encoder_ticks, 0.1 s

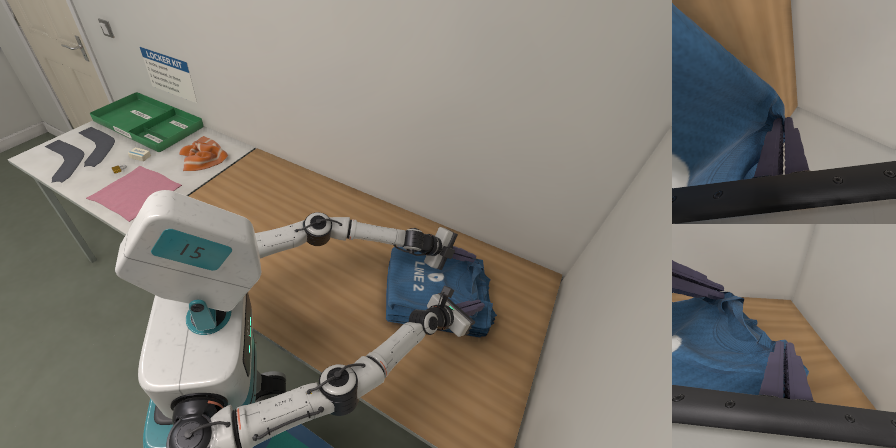R joints 90 -10 -106 28 -117 20 37, 821 89 124, 85 36 -39, 43 -90 11, 3. L joints 93 19 -106 34 -109 28 155, 870 278 124, 87 4 -48, 41 47 78, 4. Torso joints 242. Base. Camera 286 -515 1129, 10 70 -70, 99 -13 2
3067,1932,846,2362,722,2281,2473,3,3107,2259,837,2434,813,2365,3814,4,242,0,0,2048

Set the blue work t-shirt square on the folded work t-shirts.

3065,1941,837,2375,690,2271,2507,1,3102,2252,832,2424,801,2354,3823,1,242,0,0,2048
